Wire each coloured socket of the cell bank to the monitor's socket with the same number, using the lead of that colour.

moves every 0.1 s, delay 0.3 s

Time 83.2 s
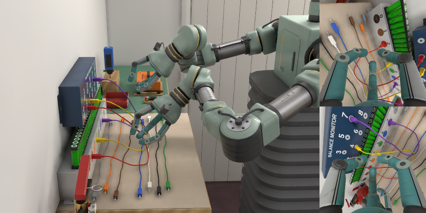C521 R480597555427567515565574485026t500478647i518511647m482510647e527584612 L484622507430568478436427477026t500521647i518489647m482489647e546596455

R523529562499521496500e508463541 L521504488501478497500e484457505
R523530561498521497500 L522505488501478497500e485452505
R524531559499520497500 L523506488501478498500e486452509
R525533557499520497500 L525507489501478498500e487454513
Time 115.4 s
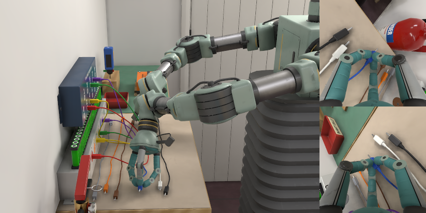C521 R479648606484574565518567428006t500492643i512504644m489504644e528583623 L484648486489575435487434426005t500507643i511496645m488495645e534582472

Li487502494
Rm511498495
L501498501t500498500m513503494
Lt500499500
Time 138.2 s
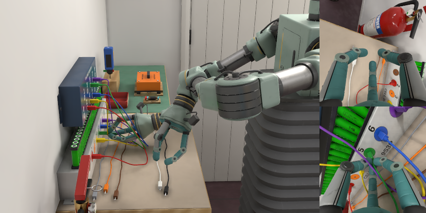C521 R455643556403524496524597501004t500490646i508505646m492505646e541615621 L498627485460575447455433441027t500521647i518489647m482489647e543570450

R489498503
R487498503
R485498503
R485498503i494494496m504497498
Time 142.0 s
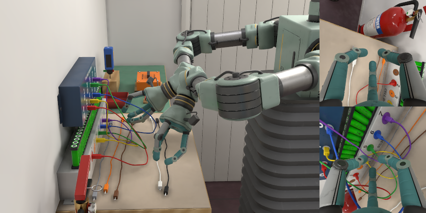C521 R473625561419559504559581496027t500479647i518511647m481510647e527575627 L498627485460575447455433441027t500521647i518489647m482489647e543570450

R510497534498524494500
R510499534498524496500
R510501533499524496500
R510502531499525497500e499482496 Le500503500
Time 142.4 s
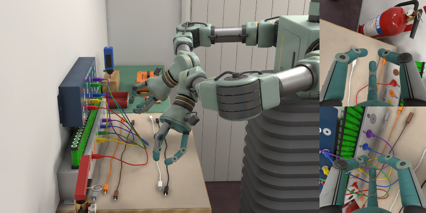C521 R477622572429567522563574478027t500479647i518511647m481510647e527569628 L498627485460575447455433441027t500521647i518489647m482489647e543570450

R511503530499525498500e499481494
R512503529499525499500
R514505527499524498500 L502500500
R515506526499524498500 L501501501
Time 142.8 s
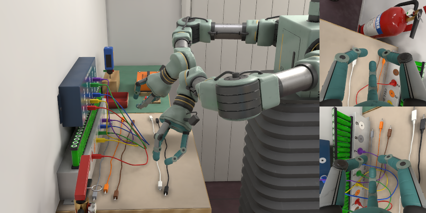C521 R480623583440571538558571460027t500479647i518511647m481510647e527563628 L498627485460575447454433441027t500521647i518489647m482489647e543570450

R516507524499524498500 L501502501
R517509522499525498500 L501504501
R517512520499525498500 L501506501
R517518518499524498500e498508493 L500513500
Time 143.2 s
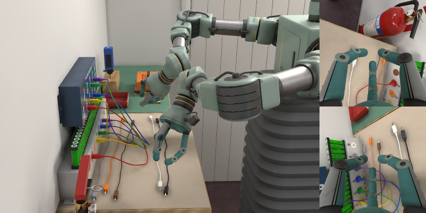C521 R486625594456572554544569443027t500479647i518511647m481510647e527558626 L498628485460575447455433441027t500521647i518489647m482489647e543571450

R516527515499523499500e498520496 L498522500
R510538512499519499500 L494533500
R498547507 L486545501
R483546503 L473545501
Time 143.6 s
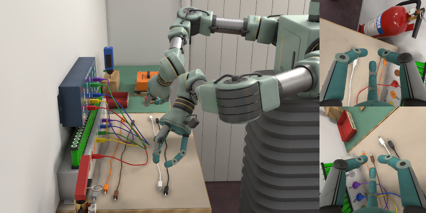C521 R490630599472573562530568433027t500479647i518511647m481510647e527558624 L498631485460575447455433441027t500521647i518489647m482489647e543574451

R468533500 L457533500
R459518500 L446517499
R457507500 L443506499
R461502500 L448502499
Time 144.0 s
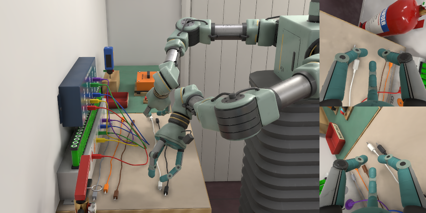C521 R487646602481574565521567429027t500479647i518511647m481510647e526572621 L490646485460575447454434441027t500521647i518489647m482489647e543587454

R468501500 L457500499
R477502500 L469501499
R487505501500500501500 L481503499
R494508502 L491506499500500501500
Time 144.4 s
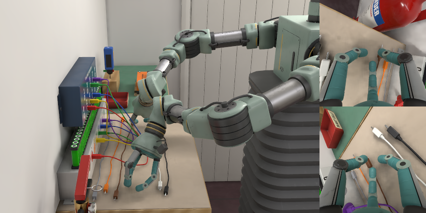C521 R475648601482574565521567429027t500479647i518511647m481510647e526578615 L474649484460575447454434441027t500521647i518489647m482489647e540590462

R499508502 L498508499500499501500
R500506503 L503506499500498501500
L506503500500496500500
R502501501 L507500501500495500500
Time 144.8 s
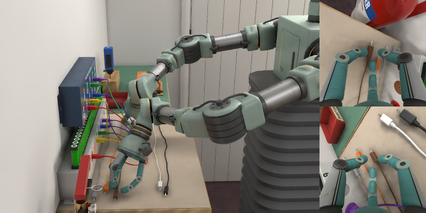C521 R470650601482574565521567429027t500479647i518511647m481510647e526582612 L467650484460575447455433441027t500521647i518489647m482489647e539592465

L507500501500495500500
L507500501500495500500
L508499501500495500500
Rm501501500 L507499501500496500500
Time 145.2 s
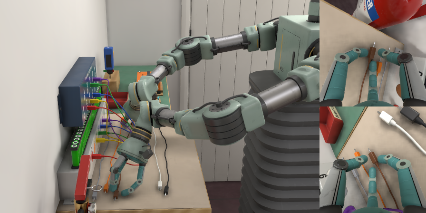C521 R470652602481574565521567429026t500479647i518510647m481510647e527582612 L468652483462575445457433439026t500521647i518490646m481490646e539592466

L505499501500497500500i501498500m500498500
Rm501502500 Li502498501
Ri501502500 Li502497501m501497501
hold
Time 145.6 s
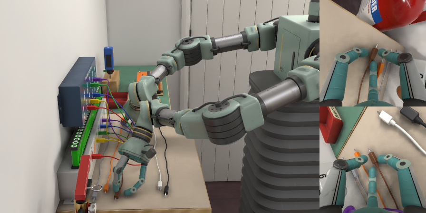C521 R470652602481574565521567429026t500479647i518510647m481510647e527582612 L470652484465574443461433437026t500521647i518491646m481491646e539593467

Rm500502500
Li502497501m500496500
R502499501500501500500 L501499500500499500500
R501499501500502500500m500503500 L501499500500498500500i502497501
R501498501500503500500 L500499500500496500500m500496501
R501498501500503500500i501502501 L500499500500496500500i502497501
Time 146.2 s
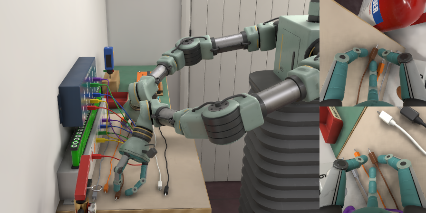C521 R470652602481574565521567429026t500479647i518510646m482510646e527582612 L470652484465574443461433436026t500521647i518490646m482490646e538593467

R501498501499503500500 L499499500500495500500
R501499501499504500500m499501501 L499499500500495500500
R501499500500504500500 L499499500500495500500i501497501
R502499500500504500500 L499499500500495500500m498498501
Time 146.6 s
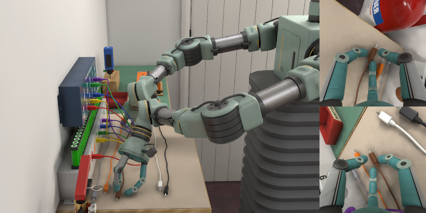C521 R470652602483574565518567428027t500479647i519511646m482511646e527583610 L470652484467574442464433435027t500521647i519489646m483489646e538593469

R501498500500503500500i500501501 L499499500500495500500
R501498501500503500500 L499499500500495500500m497499502
R501498502500504500500 L499499500500495500500m496499502
R502499504500504500500 L499499499500495500500i499498501
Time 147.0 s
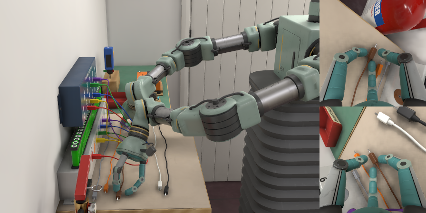C521 R470652602486574566515567427027t500479647i519511647m482511646e527583609 L469652483471575440467433433027t500521647i520489647m484488646e537592472

R502499507m499500500 L500499496
R503500510t500505500i497498500m502498500 L500500494t500495499i496500500m502501500
R503501509t500506500i495497500m504497500 L501502494t500494500i495503500m504503500
R502503506 L501504496t500498499i498502499m502502499
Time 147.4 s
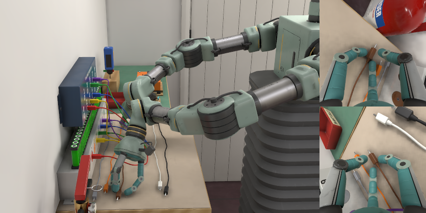C521 R470651603489574566512567427027t500479647i518511647m482512647e527583607 L469652483475575438471433431027t500521647i520489647m482489647e536592474

Rt500503499i497498499m502499499 Lt500495498i493504497m507504497
Rt500501500i499500500m502499500 Lt500491496i489506495m512506495
Lt500489496i487507494m514506494
Rt500503500i497500500m502500501 Lt500495498i491504496m509504496
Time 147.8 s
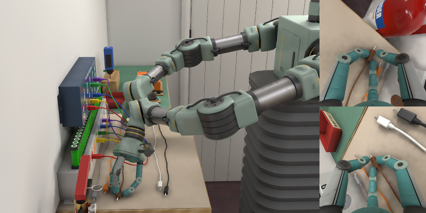C521 R470652605489574566512567427016t500484647i514507647m485508646e527584609 L469652482475575438472433431018t500517646i515492646m485493646e536593473

Rt500506500i496499501m504499501 L501498500t500498499i489503495m510503495
Rt500502499i499501500m501501500 Lt500498498i488503494m511504494
Rt500503498i495499497m505499497
Rt500505496i490496494m510496494 Lt500498499
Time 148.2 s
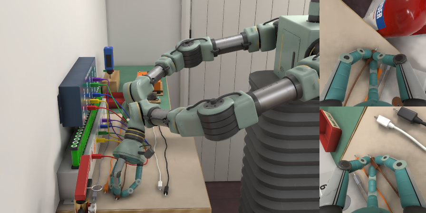C521 R470652605489574566512567427012t500487647i513506646m487506646e527584609 L469653481475575438472433431007t500509643i512496645m488496645e536593473

Rt500508495i487494492m513494492 Lm511503495
hold
R502495500t500504498i487495493 L502495501t500499500
R502491499m512496494 L502491502
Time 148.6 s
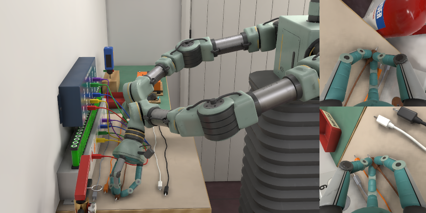C521 R470653605489574566512567427007t500492644i512505646m488505645e527584609 L469653481475575438472433431006t500508642i512496645m488496644e536593473

R502486497i487496493 L502486504m512502494
R502484495m513497494 L503484506i488502494
R502486495 L503486506
Li487502494
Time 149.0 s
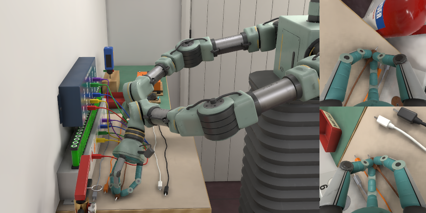C521 R470652605489574566512567427005t500493643i511504645m488504645e527583610 L469652482475575438472433431006t500508643i512496645m488496645e536592473

hold
Ri486497493
hold
Rt500502499
